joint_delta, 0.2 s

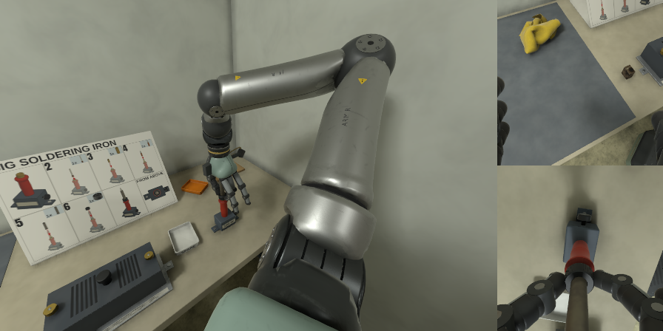R joints 14 130 -9 127 -70 34 -40, 339 -457 137, 1 -1 -100, -97 26 -1, 21, tips 0 -21 144, 23 84 142, 0 17 146, -23 77 145. L joints 88 65 -47 103 -82 21 168, 568 256 268, 42 -62 -67, -84 -53 -4, 126, tips 0 76 145, 23 -74 147, 0 -74 147, -23 -74 147. Torso joints 541. Base. Head -67 31. Camera 89 -83 511, 34 -79 -52, -92 -40 0

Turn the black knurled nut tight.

R502499499498498498767485t500512496i500495502m500481492r500500500 L501499500500499499501500 B500500500
